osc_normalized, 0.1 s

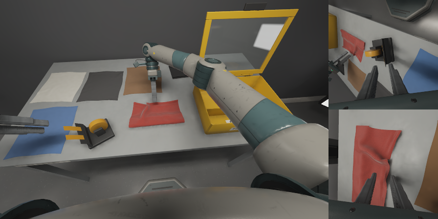R 613 2 889, -54 1 -84, 84 -2 -54, 37. L 394 428 1032, 29 -55 -79, -37 70 -62, 29. Base. Head -6 54. Camera 127 -4 1459, 58 -6 -81, -10 -100 0

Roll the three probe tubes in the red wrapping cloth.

[-0.026, 0.000, 0.031, 0.006, -0.071, 0.005, 0.34, 0.000, 0.000, 0.000, 0.000, 0.000, 0.000, 0.55, 0.000, 0.000, 0.000, 0.000, 0.000]
